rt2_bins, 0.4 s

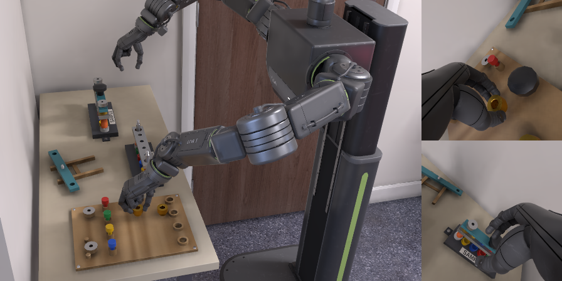R 494 -309 213, 1 0 -100, 100 1 1, 35, tips 13 16 105, 19 63 105, 5 63 105, -8 34 55, -18 33 50. L 542 136 33, 0 0 -100, -99 17 0, 20, tips 13 -22 104, 20 -55 105, 5 -55 105, -9 -36 47, -18 -35 43. Base. Camera 666 1125 856, -25 -81 -53, -96 27 4

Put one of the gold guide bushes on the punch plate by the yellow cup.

0 128 128 128 128 128 128 145 128 128 128 128 128 128 128 128 128 128 128 128 128 128 128 114 84 175 128 128 128 237 128 127 128 128 128 128 128 129 128 128 128 128 128 128 128 128 128 128
